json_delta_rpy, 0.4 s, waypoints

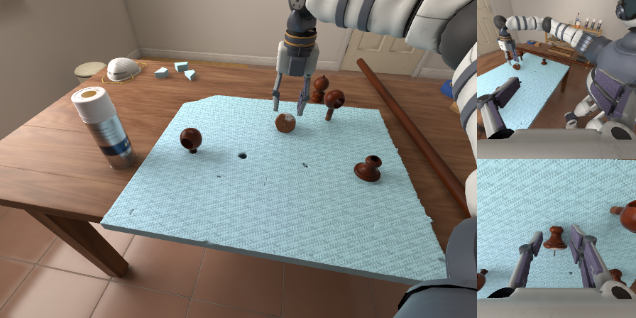R 465 -440 91, 1 -2 -100, -68 -73 1, 49. L 320 66 315, -34 -91 -25, -94 33 9, 120. Camera 123 -46 404, 58 -40 -71, -57 -82 0

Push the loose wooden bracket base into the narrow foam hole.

{"right": {"position": {"x": 0.6, "y": -1.6, "z": -37.2}, "rotation": {"roll": 0.2, "pitch": -0.3, "yaw": -0.2}}}
